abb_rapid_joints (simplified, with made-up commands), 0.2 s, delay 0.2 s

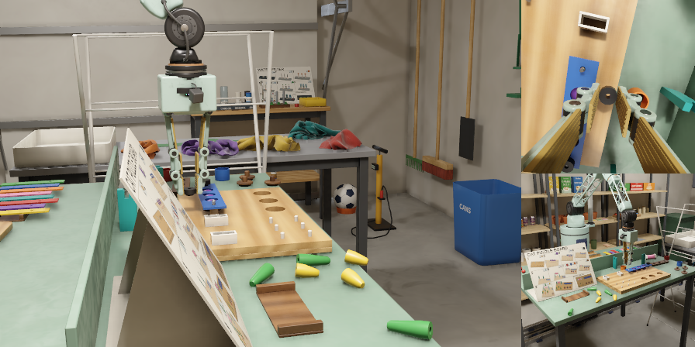R joints 4 51 91 1 39 -98, 879 -56 98, -2 2 -100, -100 -6 1, 28. Torso joints 228. Base. Camera 782 -1412 396, 18 96 -20, 98 -19 -2
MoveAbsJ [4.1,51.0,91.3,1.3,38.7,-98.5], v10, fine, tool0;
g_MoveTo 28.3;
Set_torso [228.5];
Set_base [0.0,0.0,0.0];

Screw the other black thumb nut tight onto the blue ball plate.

MoveAbsJ [5.3,54.1,83.3,0.4,42.6,-115.8], v200, fine, tool0;
g_MoveTo 0.0;
Set_base [0.0,0.1,0.0];
